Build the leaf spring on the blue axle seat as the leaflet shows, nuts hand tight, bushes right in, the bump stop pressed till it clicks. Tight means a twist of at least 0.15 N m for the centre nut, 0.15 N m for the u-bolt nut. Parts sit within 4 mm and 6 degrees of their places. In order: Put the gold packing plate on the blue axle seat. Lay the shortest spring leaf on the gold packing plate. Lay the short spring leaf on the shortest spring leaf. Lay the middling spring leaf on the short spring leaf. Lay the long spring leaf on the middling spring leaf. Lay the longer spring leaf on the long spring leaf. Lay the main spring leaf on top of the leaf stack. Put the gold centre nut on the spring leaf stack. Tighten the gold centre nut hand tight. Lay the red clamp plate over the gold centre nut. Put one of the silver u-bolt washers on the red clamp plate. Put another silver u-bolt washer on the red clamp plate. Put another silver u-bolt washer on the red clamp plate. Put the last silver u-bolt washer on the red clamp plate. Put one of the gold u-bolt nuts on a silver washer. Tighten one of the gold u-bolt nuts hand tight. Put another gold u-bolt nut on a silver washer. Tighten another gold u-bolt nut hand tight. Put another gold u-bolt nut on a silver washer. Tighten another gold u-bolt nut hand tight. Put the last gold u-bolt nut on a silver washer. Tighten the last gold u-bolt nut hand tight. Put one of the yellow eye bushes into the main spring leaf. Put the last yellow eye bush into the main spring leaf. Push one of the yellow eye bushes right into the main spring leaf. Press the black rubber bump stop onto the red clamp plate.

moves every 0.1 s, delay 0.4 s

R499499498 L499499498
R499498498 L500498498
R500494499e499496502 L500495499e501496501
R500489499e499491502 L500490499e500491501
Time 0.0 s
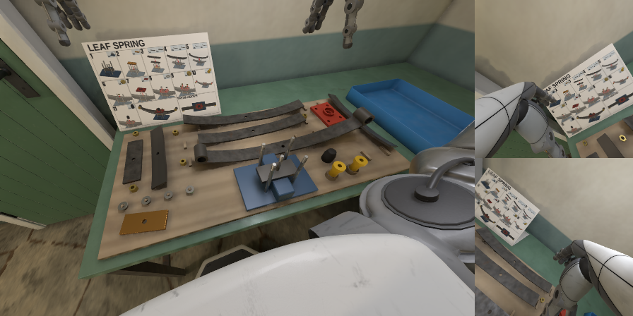C552 R550529363500600500465500594104t509490633i525612635m507613635r489613631e627526314 L410527359500600500535500406104t509510633i525388635m507387635r489387631e373536287 E479552

R500484498e499486502 L499484498e500486500
R499480498e498483502 L499480498e500482500
R499476498e496482505 L499476498e502479501
R499476498e496483506 L499476498e502480502
R500479499e498482504 L500478499e501481501
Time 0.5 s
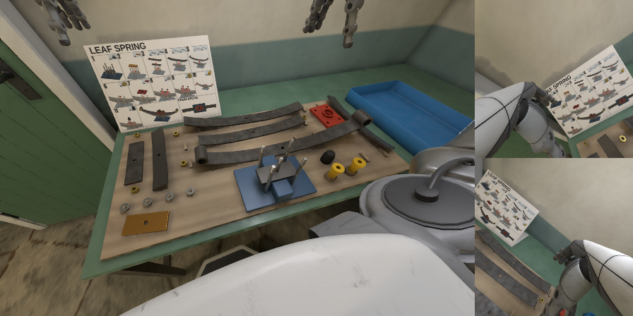C552 R550529363500600500465500594104t509490633i525612635m507613635r489613631e627526314 L410527359500600500535500406104t509510633i525388635m507387635r489387631e373536287 E479552

R500478499e499480502 L500478499e500480501
R499477498e499479502 L499478498e500480500
R499477498e498480503 L499478498e500480500
R499479498e499481502 L499480498e500481500
R500480499e499482502 L500480498e500481501
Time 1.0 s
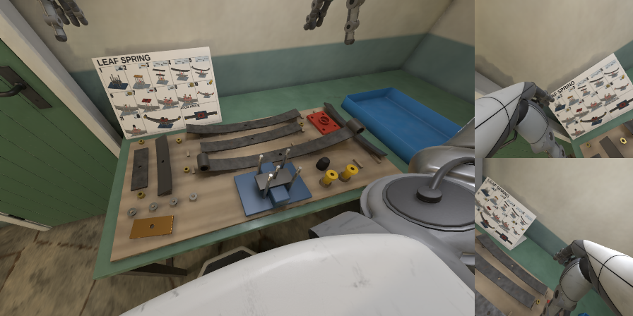C552 R550528363500600500465500594104t509490633i525612635m507613635r489613631e626526315 L410525359500600500535500406104t509510633i525388635m507387635r489387631e374534288 E479552

R500479499e499481502 L500479498e501480501
R499478498e498481503 L499478499e501480501
R499479498e498482503 L499479498e501481501
R499480498e499482503 L499480498e500482501
R499478498e499480502 L499479498e500480501
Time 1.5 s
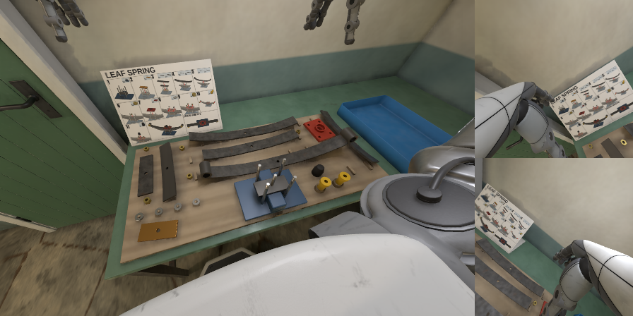C552 R550528363500600500465500594104t509490633i525612635m507613635r489613631e626526315 L410525359500600500535500406104t509510633i525388635m507387635r489387631e374534287 E479552

R500478498e499480502 L499479498e500480500
R500480498e499481502 L500480498e500481501
R499478498e499480503 L500477498e501479501
R499475499e498478503 L499475499e501477501
R499476499e498479503 L499477498e501478501
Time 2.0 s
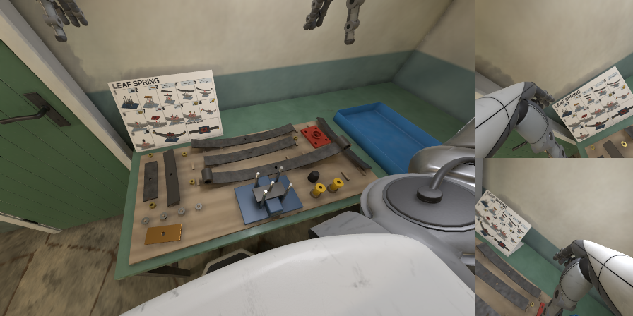C552 R550528363500600500465500594104t509490633i525612635m507613635r489613631e626526315 L410525359500600500535500406104t509510633i525388635m507387635r489387631e374534287 E479552

R499479498e499480502 L499479498e500480500
R499478498e499480502 L499478498e500479501
R500477498e499479502 L499477498e501479501
R500477498e499480502 L500478498e501480501
R500479498e499481502 L500480498e500481501
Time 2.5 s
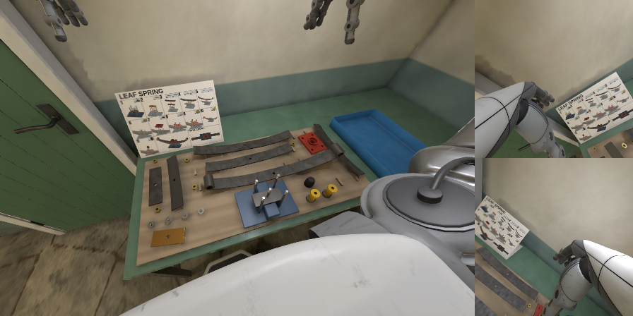C552 R550528363500600500465500594104t509490633i525612635m507613635r489613631e626526315 L410525359500600500535500406104t509510633i525388635m507387635r489387631e374534287 E479552

R499482498e500481501 L499482498e499482500
R499486498e501484500 L499486498e499486500
R499491498e500491501 L499492498e500492500
hold
hold
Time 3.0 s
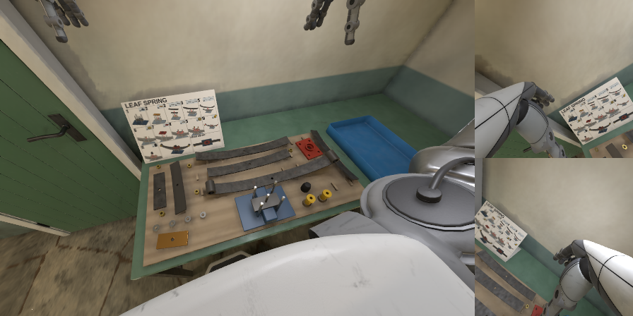C552 R550529363500600500465500594104t509490633i525612635m507613635r489613631e626526314 L410526359500600500535500406104t509510633i525388635m507387635r489387631e374535287 E479552

hold
hold
hold
B499499500
B494495498
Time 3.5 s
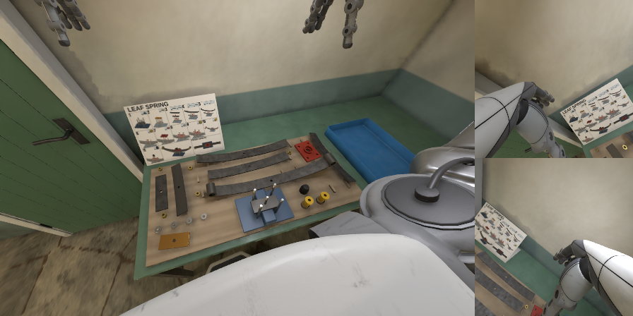C552 R550529363500600500465500594104t509490633i525612635m507613635r489613631e627526314 L410527359500600500535500406104t509510633i525388635m507387635r489387631e373536287 E479552

B485488496
B475480494
B466473492
B459468490
B453463488
B449460487
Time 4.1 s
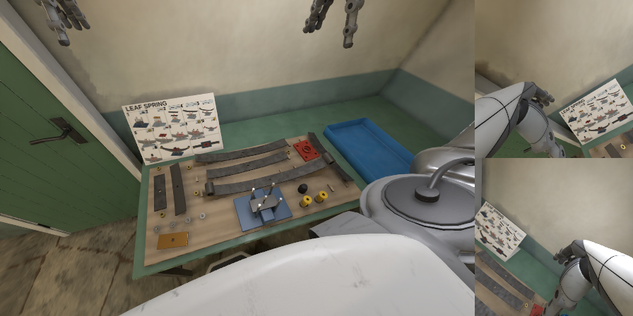C553 R550529362501600499465501594104t509490633i525612635m507613635r489613631e631526311 L410527358500600500535499406104t509510633i525388635m507387635r489387631e377535285 E479552

B447459487
B448459487
B449460487
B453463488
B458467489
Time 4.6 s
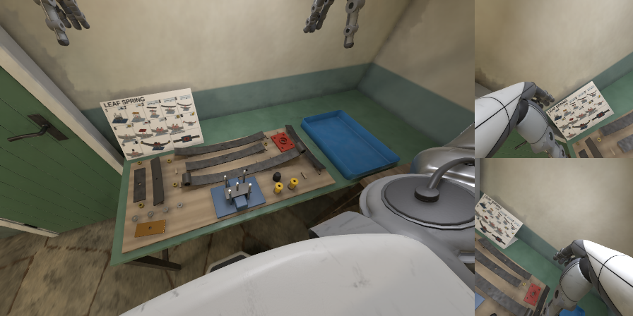C552 R550529363500600500465500594104t509490633i525612635m507613635r489613631e630526311 L410526359500600500535500406104t509510633i525388635m507387635r489387631e377536286 E479552

B466473491
B475480494
B485487496
hold
hold
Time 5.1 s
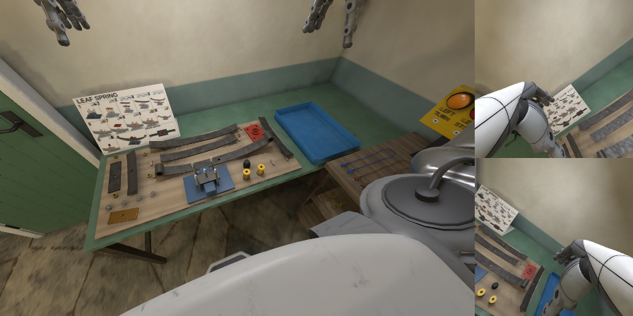C552 R550529363500600500465500594104t509490633i525612635m507613635r489613631e627526314 L409526359499600500535500406104t509510633i525388635m507387635r489387631e374536287 E479552

R498499499
hold
hold
hold
hold
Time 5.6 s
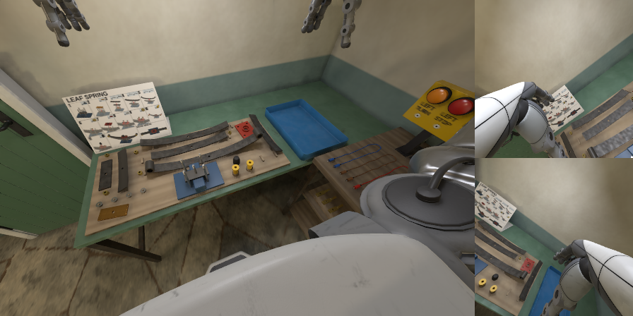C552 R549529363500600500465500594104t509490633i525612635m507613635r489613631e626526315 L409527359500600500535500406104t509510633i525388635m507387635r489387631e373536287 E479552

hold
hold
hold
hold
E510501
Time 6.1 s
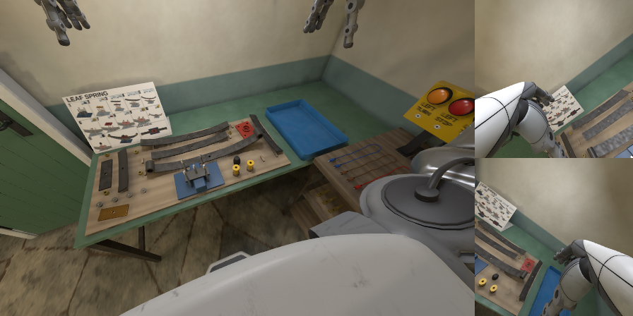C552 R550529363500600500465500594104t509490633i525612635m507613635r489613631e626526314 L410526359500600500535500406104t509510633i525388635m507387635r489387631e373536287 E479552

E534505
E561509
E578511
E572510
hold
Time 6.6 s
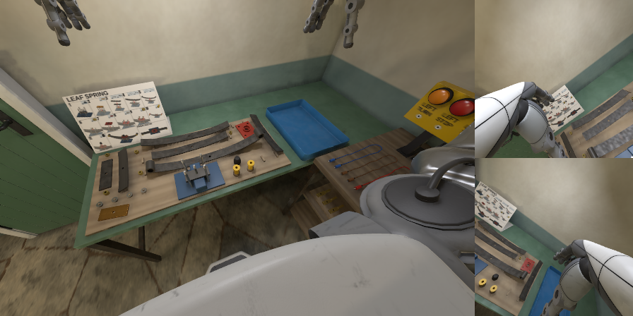C552 R553529362500600500467500594104t509490633i525612635m507613635r489613631e628526312 L412526360500600500533500406104t509510633i525388635m507387635r489387631e374535289 E480552

hold
hold
hold
hold
hold
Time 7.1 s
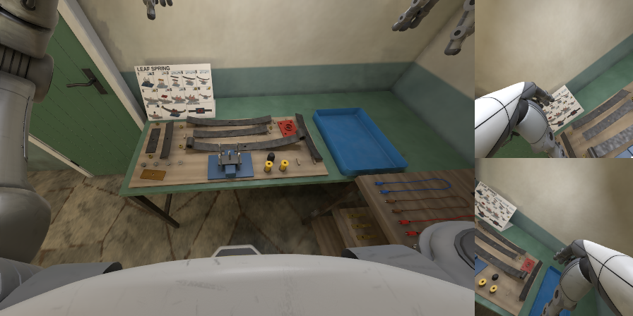C555 R591528339500600500498500600104t509490633i525612635m507613635r489613631e647525267 L458526382500600500502500400104t509510633i525388635m507387635r489387631e399535326 E499555

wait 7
Lr500503500
Lr499526500
Li501500500r499558482
Lr500562454
Lr501538446
Lr502512464
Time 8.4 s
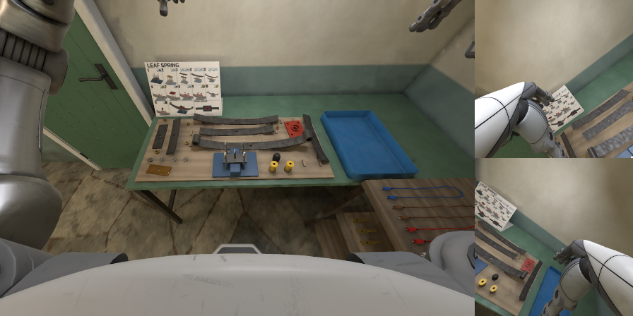C555 R593528337500600500500500600104t509490633i525612635m507613635r489613631e647525265 L460526382500600500500500400104t509510633i525388635m507387635r488395632e401535328 E500555

Lr501502487
Lr501500494
hold
Ri498500500m499491500r500498500 Lr500499497
Ri496500500m498468493r499474500
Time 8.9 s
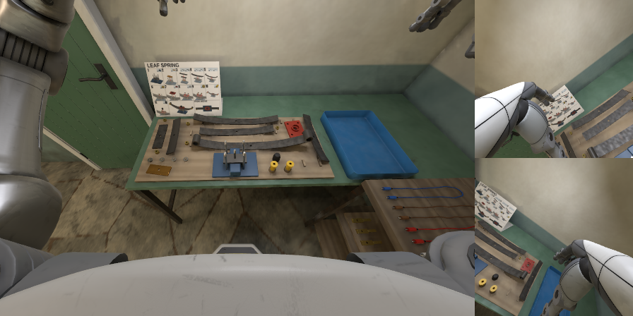C555 R593528337500600500500500600104t509490633i525612635m507613635r489613631e647525265 L460526382500600500500500400104t509510633i526388635m507387635r489457576e401535328 E500555

Ri493500500m499444471r499442481
Ri494500500m501450453r500438454
Rm503471455r501463446
Rr502488465
Ri499501500
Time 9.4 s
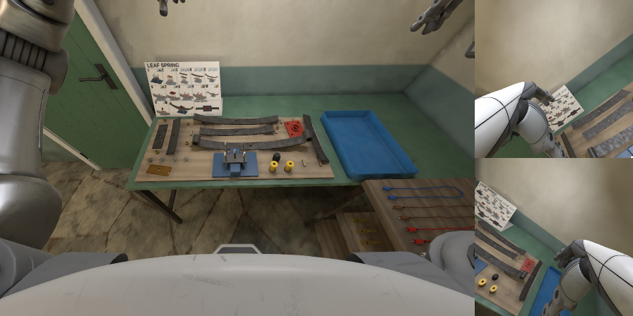C555 R593528337500600500500500600088t509490633i521612635m504576626r487582629e647525265 L460526382500600500500500400104t509510633i526388635m507387635r489456572e401535328 E500555

Rr501499493
Rm500499499
R498500499t501503501i500498501 L498501498t501496501i500503501m500502500
R498503500t500504501i500497501 L495508496t501493501i500506501m500506500e489502495
R497508501500499500500t500510502i500491502m500500498r500501498 L491518494t502490500i500509500m500509500e478500489
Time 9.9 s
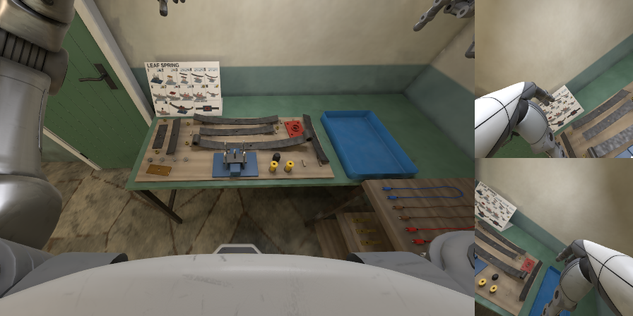C555 R593528337500600500500500600074t509490633i516612634m507548581r490543575e647525265 L460526382500600500500500400104t509510633i526388635m507387635r489456572e401535328 E500555

R495512502500498500500t500503501i500497501m499500500r500501500 L485529491500501500500t502490500i500510500m500510500e465501481
R493516503500497500500t500498499i500502499r500500501 L481538489t502490500i500509499m500510500e459500475
R492521506500497500500m500500501 L479546487499502499500t502490500i500510500m500511500e456501470
R492525507500497500500 L478550486499502499500t502490500i500510500m500511500e461512472
R492528508500496500500t500499500 L478551486t501496500i500505500m500505500
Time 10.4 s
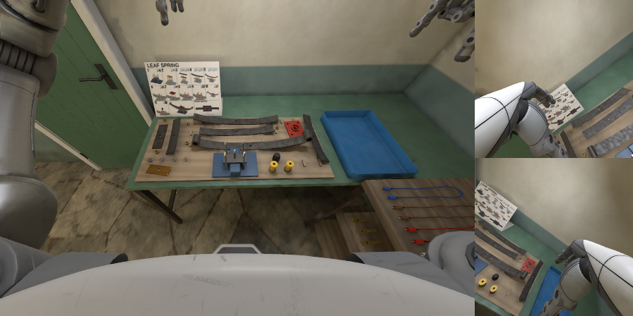C555 R592532338500600500499500600062t510497635i516604636m507547579r490544570e648526264 L457533381499600500500500400086t510499634i526398636m506397635r489456572e392535323 E500555

R492530509501496500500 L478551486499502499500t501496500i500505500m500505500
R492531509501496500500 L478551486t500496500i500502500r500500499
R491531508500496500500 L478551486499502500500t501482498i499509499m500509498r500500497
R491530508500496500500 L478550486t500499500i500501500m500502500r500501500e479532475
R491530509500496500500 L478550486500501500500r500500501e480532473
